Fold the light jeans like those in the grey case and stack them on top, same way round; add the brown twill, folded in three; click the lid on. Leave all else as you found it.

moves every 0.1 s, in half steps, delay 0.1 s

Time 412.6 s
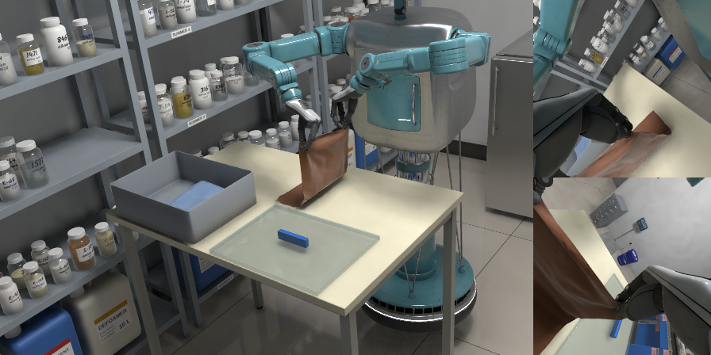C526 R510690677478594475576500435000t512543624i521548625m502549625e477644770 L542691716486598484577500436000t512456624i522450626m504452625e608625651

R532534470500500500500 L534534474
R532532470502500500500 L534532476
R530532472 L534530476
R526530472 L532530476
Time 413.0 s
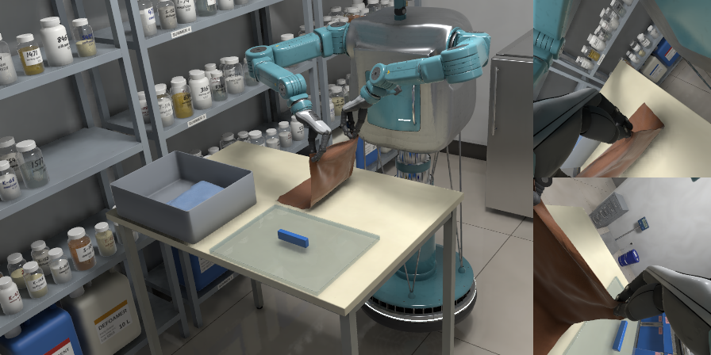C526 R517698671479595476576500435000t512543624i521548625m502549625e481647761 L550699710486598484577500436000t512456624i522450626m504452625e617631645

R524526476 L528526480
R520522480500500498500 L524522484
R516518484 L520516486
R512514486 L516514490
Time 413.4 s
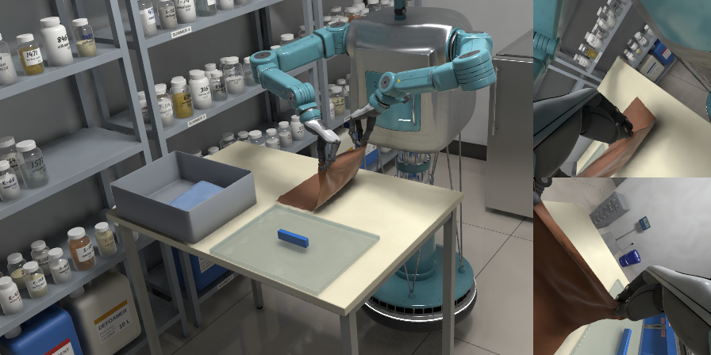C526 R522703666480595476576500435000t512543624i521548625m502549625e483649756 L555704705486598484577500436000t512456624i522450626m504452625e623634643

R510510490 L512510494
R506506494 L508506498
hold
L504502502
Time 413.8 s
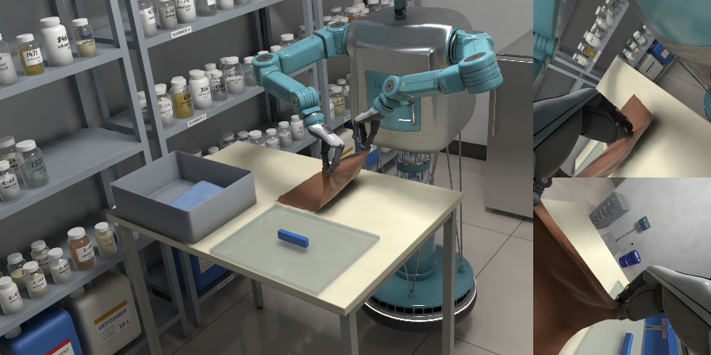C526 R524705665480595476576500435000t512543624i521548625m502549625e484650755 L556705704486598484577500436000t512456624i522450626m504452625e625635643

R498500498
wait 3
R500500498 L502502500
R502502496 L504502498
R504504492 L510504496
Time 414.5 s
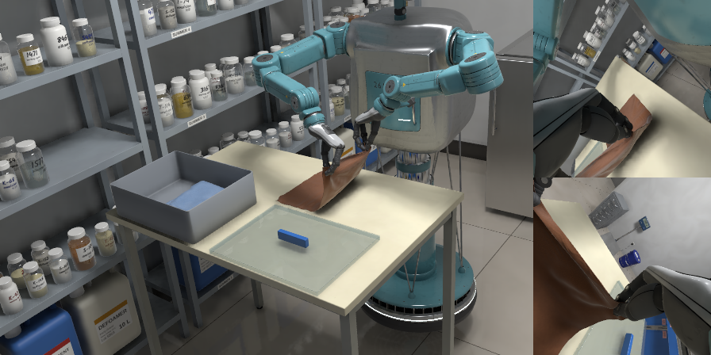C526 R524705665480595476576500435000t512543624i521548625m502549625e484650755 L557706703486598483577500436000t512456624i522450626m504452625e625635643

R508506490502500500500 L512508494
R510510488 L516512490
R510514486 L516516488
R506520488500500498500 L512522492
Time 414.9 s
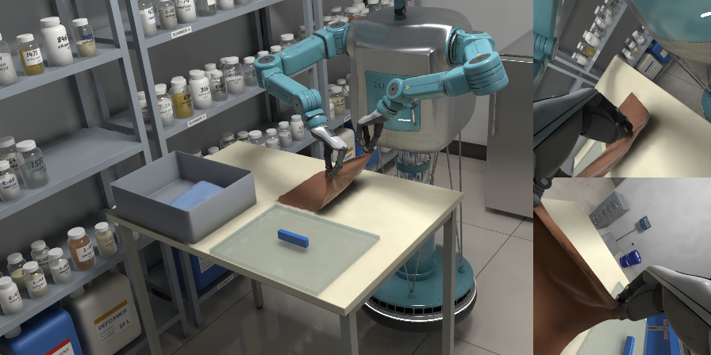C526 R527707663480595477576500435000t512543624i521548625m502549625e487652752 L559708701486598484577500436000t512456624i522450626m504452625e629636642

R500526494500498496500 L506528498500500498500
R492528502498498492500 L498530504496498494500
R486526506496498490500 L490528510494498492500e460510508
R482524510496498490500 L486524516494498492500e450504512
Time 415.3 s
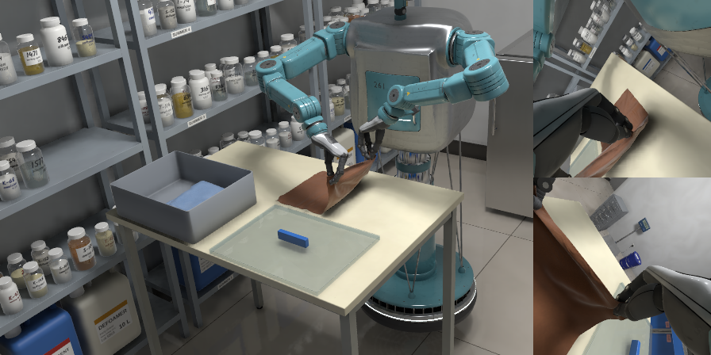C526 R526712663486596476577496436000t512543624i521548625m502549625e487656753 L559714701489598481577496437000t512456624i522450626m504452625e626640642

R478520512494496490500 L482520518494498492500e448504514
R476516514494496492500 L482516518494498492500e448504518
R476516516496498492500 L480514520494498492500e450510520
R476514516496498492500 L480514520494498492500e452508520
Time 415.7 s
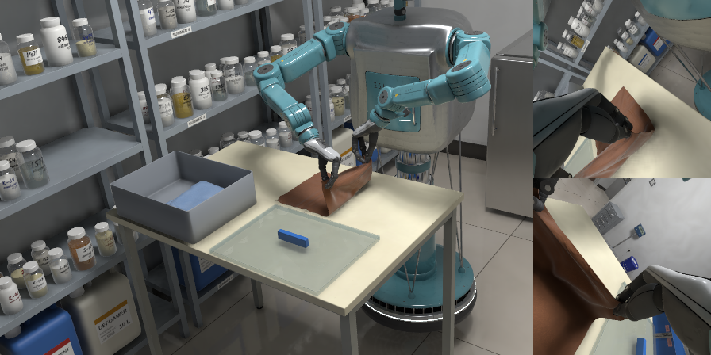C526 R522716665492596473578490438000t512543624i521548625m502549625e485660757 L555717703494597477578490438000t512456624i522450626m504451625e618640644

R476516516496498490500 L482516520494498492500
R476516516496498490500 L482518520496498492500
R476516516496498492500 L482518520496498494500
R476518516496498492500 L482518518494498494500
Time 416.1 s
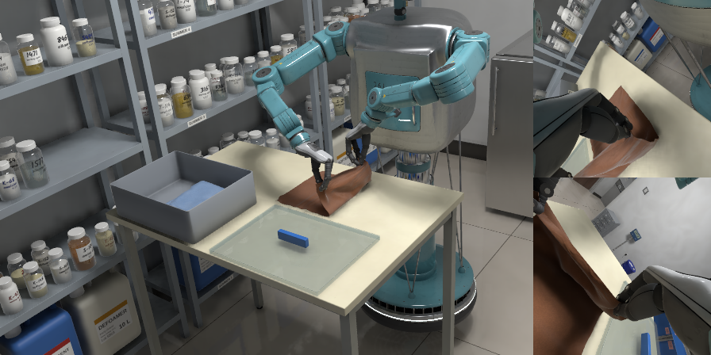C526 R518719669499596471578483440000t512543624i521548625m502549625e484664763 L551720707500596473578483439000t512456624i522450626m504451625e608642648

R478520514496498492500 L484520518494498494500
R480518512496498492500 L484520518496498494500
R482516512498500494500 L486518516498498494500
R486514508498500494500 L490514514498498496500
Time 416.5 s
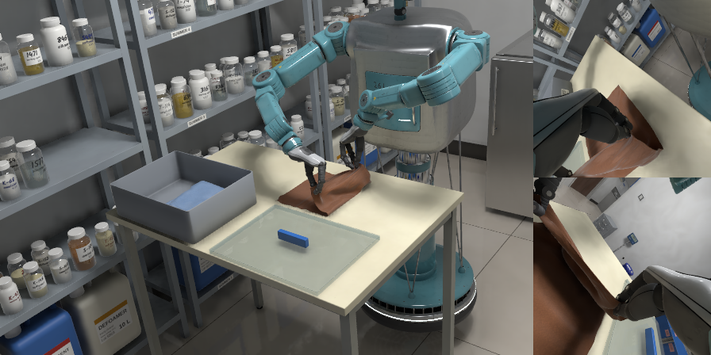C526 R514723672504595469578477441000t512543624i521548625m502549625e484669767 L547724710504595469578478441000t512456624i522450625m504450626e601644653

R488512506 L492512510498500496500
R490508504498500498500 L496508508498500498500
R494504502e498498502 L498506506
L502504504500500498500
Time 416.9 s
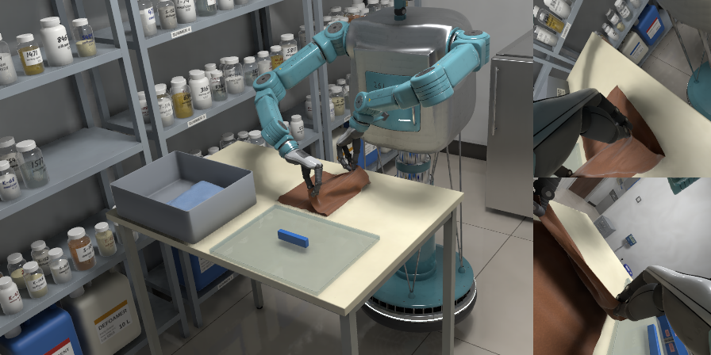C526 R512725673506595468577475442000t512543624i521548625m502549625e484671769 L546726711506594468578475442000t512456624i522450625m504450626e597645655

hold
hold
hold
R496498500498500498500 L500502504
R494500500 L498502506
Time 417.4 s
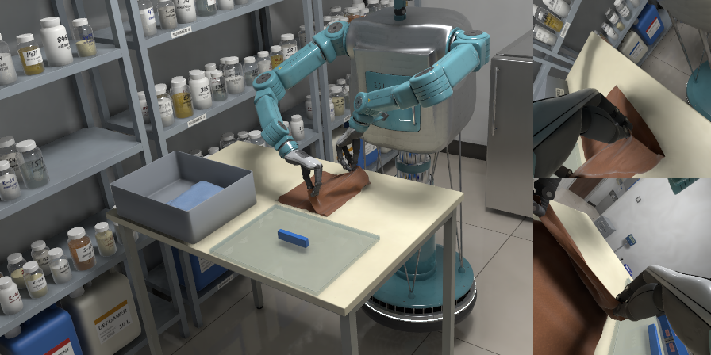C526 R512726673506595468577475442000t512543624i521548625m502549625e484671769 L546726711507594468578475442000t512456624i522450625m504450626e596645656

R492502504498498498500 L496504508498500498500
R490506506498498496500 L492506510498498496500
R484510510498500494500 L490512512498498494500
R482512510496500494500 L488514514498498492500
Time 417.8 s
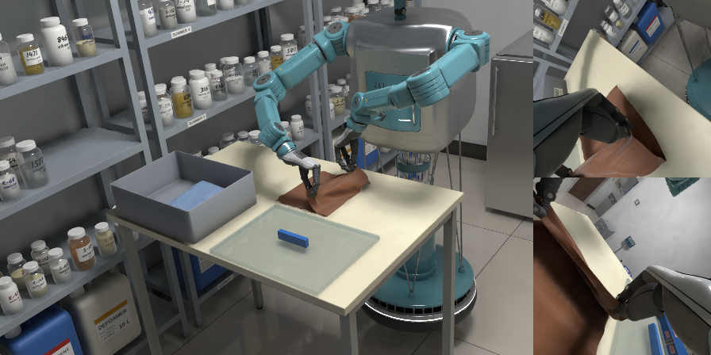C526 R511727675509594467577473443000t512543624i521548625m502549625e484672771 L544727713508594467578473443000t512456624i522450626m504450626e594646657

R484514510496498494500 L488516514498498492500
R484516510496498492500 L488516516498500492500
R486518508496498492500 L488520514496500494500
R486520508496500492500 L490520512496498494500
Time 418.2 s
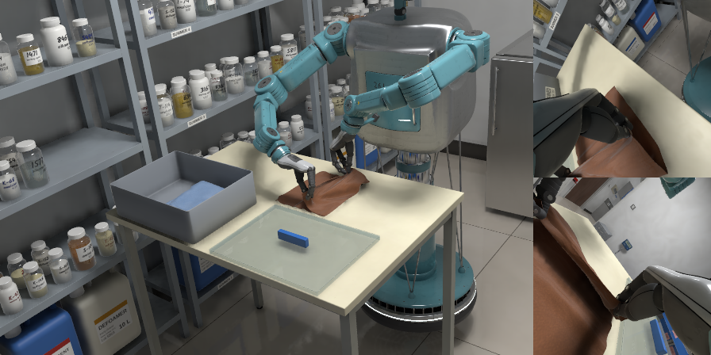C526 R508730677514593465576467444000t512543624i521548625m502549625e485676773 L541730715514593465576468444000t512456624i522450626m504450626e590647662

R488518504496500494500 L494518508498498494500e492524514
R492514502 L496516506500500494500e498530508
R496508500498500498500 L498512504500500496500e502528504
R496506500500500498500 L500508504e502522502
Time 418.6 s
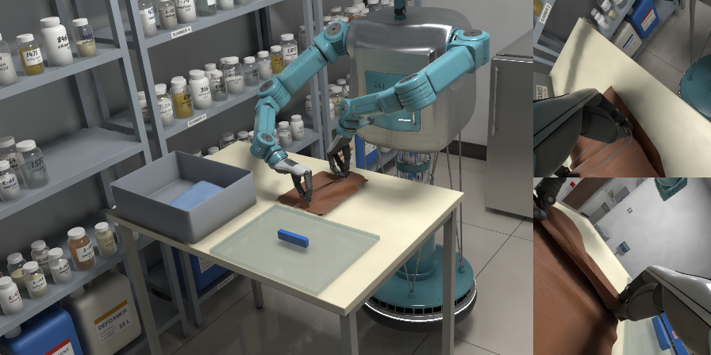C526 R506733678517592464575464445000t512543624i521548625m502549625e487679774 L540734716517591464576464445000t512456624i522450626m504450626e587652665

Le502512500
hold
L502500504
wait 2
R500498496500500502500 L506500500502500500500
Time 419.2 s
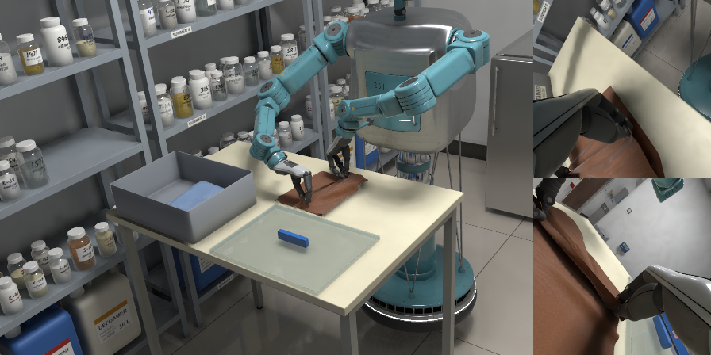C526 R506734678518591464575463445000t512543624i521548625m502549625e487680774 L539734716518591463576463446000t512456624i522450626m504450626e588654665

R504498494502500502500 L510500498504500502500
R506498492502500504500 L512500496
R508498490502500504500 L512500496504502504500
R506496490502502504500 L510500496
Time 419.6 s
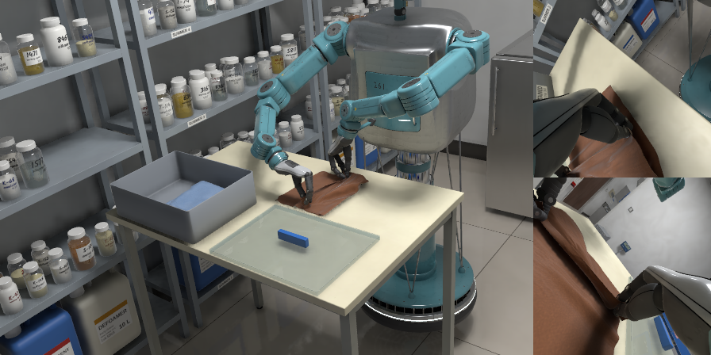C526 R507734678517592465576465445000t512543624i521548625m502549625e487679773 L541734715517592465576465445000t512456624i522450626m504450626e589654663

R504496492504502504500t506531485m503491495 L508500498504500504500t507472486
R502496496506502506500t505522490i498488494m503495496 L506500500506502506500t506480491i498514494m501506496
R500496496508502508500t504510496i499496498m502498498 L504498502510502508500t504492497i499506498m501503498
R498494498510502510500t503495500i500508501m501507500 L502498502512502510500t503507500i500491501m500493499
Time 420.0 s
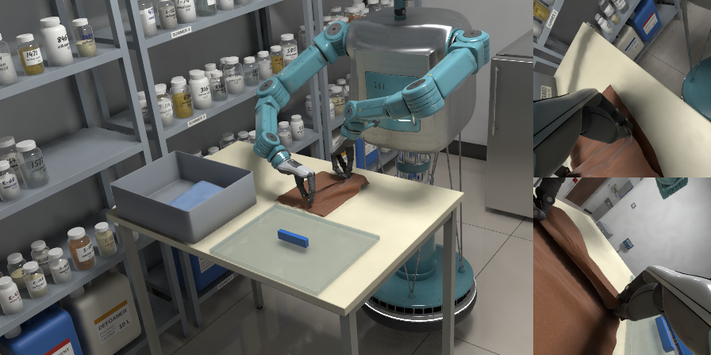C526 R508734677512594469576471442000t513543624i521548625m504550625e486676771 L542734714512594468577471443000t512456624i522450626m504449626e594655660

R496494498514504512500t503497500i500504500m500503500e490468484 L500498504516504510500t503503501i499498500m500498500
R494494500516504514500t503492500i500509500m501508500 L498496504518504512500t505508500i499491499m500494499
R496496502518504514500t502487500i499514499m500511500 L496496502518504514500t504512500i499487498m500490499
R494498506520502514500t501485500i499516499m500513500 L494498504520504514500t504517499i499479496m500487500
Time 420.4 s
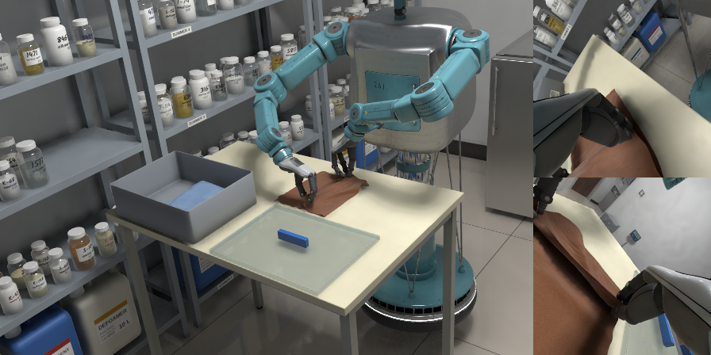C526 R506733677503597478577484438004t515537624i521556625m504557625e484670768 L541733716503598478577484438002t515463624i521446626m504444625e600658656

R492496508520502514500t500490500i500510500 L490496506520502516500t500511500i500487499
R488494510520502514500t499496500i500503500m500504500 L486496508518502516500t499504500i501495501
R486494512520504514500t499500500i500499501 L484496512518502514500i501502502
R482496514516502512500 L482498514516502512500
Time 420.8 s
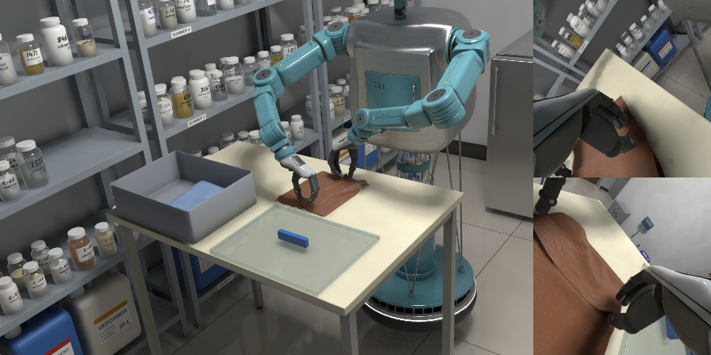C526 R504732679493599490577499436027t516526624i521569625m504567625e483666765 L539733717493599490577499436029t516475624i521430624m504433625e605661654

R480498516514502508500 L480498516514502508500
R478496518e492484504 L478496518508502504500
R478490518 L476490520
R478484518498498498500 L478484518498500498500i500499500
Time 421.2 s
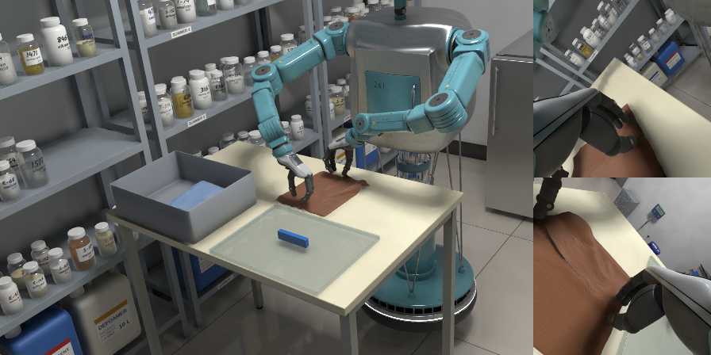C526 R500731682487599500575510435026t515526624i521567626m504567625e482662764 L534732721487599500576510435026t516474624i521433625m504433626e605664654

R482476516494498496500t500499500i500501500m500502500 L482476516496498496500t499501500m500499500
R488470512492500494500 L488470512492498494500
R494468506492500494500t500498500i500502500m500502500 L494466508490500496500t500502500i500498500m500498500
R502470500490498496500t500498500 L502468500490500496500e482464502
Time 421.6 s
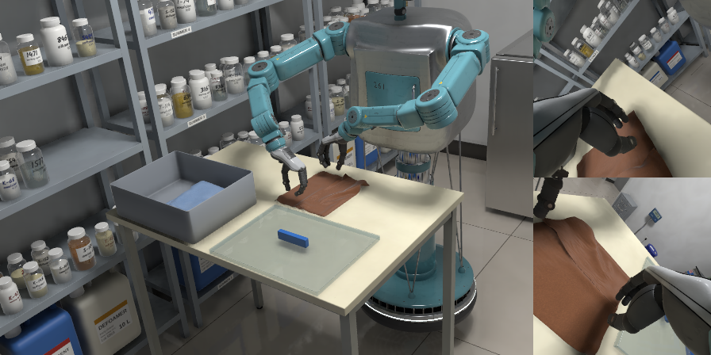C526 R496727686489599497576506435028t515526624i521568626m504569625e480660769 L531727724489599497576506436028t515475624i521432625m504432626e599661657

R506472496490498498500t500498500i500502500m500501500 L508474494490498496500t500502500i500498500m500498500e490466498
R510480494 L510482494
R508488492496500500500 L508488494496500502500
R506496494 L506494496
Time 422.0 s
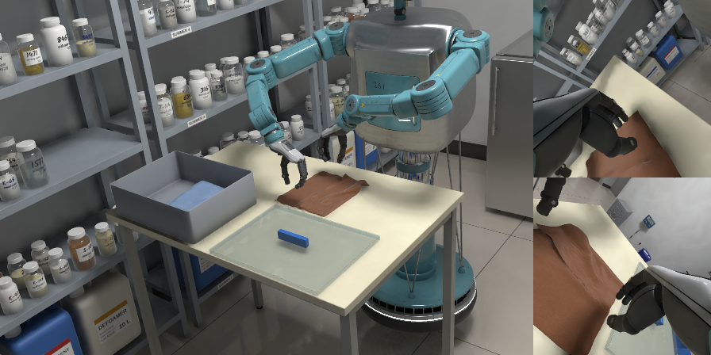C526 R497721685491599491577501436031t515524624i521570626m504570625e479659772 L532722723492599490577500436032t515476624i521430625m504430626e597655657

R502498498
hold
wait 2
R502500498 L502500498
R504500496 L504500496
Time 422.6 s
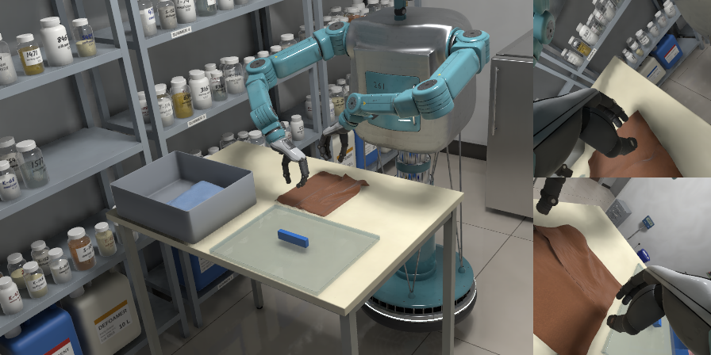C526 R498720684491599490577500436032t515523624i521570626m504570625e479659772 L532721723491599489577500436032t515477624i521430625m504430626e598654656

R508500492 L506500490
R512500490502500500500 L510500486502500498500
R518500486504500498500 L514500482504500498500
R522502480m500501500 L518500478504500498500
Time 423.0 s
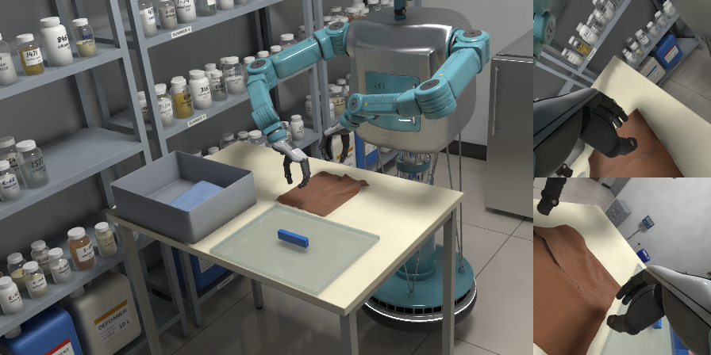C526 R499720683491599490577500436032t515523624i521570626m504570625e479659770 L534721721491599490577500436032t515477624i521430625m504430626e600654655

R528502476504500496500 L522502472504500498500
R530502474504500496500 L524504468506500498500
R534504472504500496500e514498464 L526504464506500498500
R536506470504500496500t500499500 L530506462506500498500m500499500
